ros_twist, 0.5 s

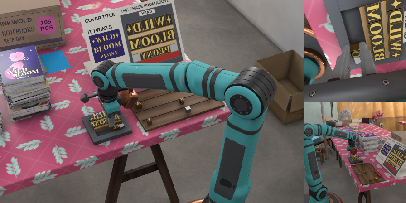R 464 256 62, 0 0 -100, 100 1 0, 16. Camera -857 647 1378, 69 -29 -66, -40 -92 -1

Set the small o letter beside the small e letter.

twist: {linear: {x: -0.001, y: 0.002, z: 0.000}, angular: {x: 0.00, y: 0.00, z: 0.00}}
gripper: {position: 0.012}
